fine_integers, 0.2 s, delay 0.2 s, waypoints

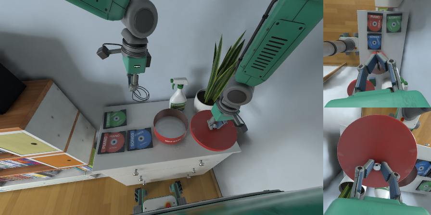R 348 -278 215, 0 0 -100, 1 100 0, 18. L 458 42 384, 0 23 -97, 97 22 5, 2. Base. Head -9 52. Camera 119 -13 684, 61 -9 -79, -15 -99 0
34799,-27796,21527,-167,-31408,52,1847,45821,4242,38406,-18543,-23383,-2774,177,0,0,0,-1500,9022

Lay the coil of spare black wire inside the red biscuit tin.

34785,-27779,21558,-4,-31411,-3,62,45906,-3495,31354,-18280,-24667,-1307,0,-1,31,-1,-1409,8952
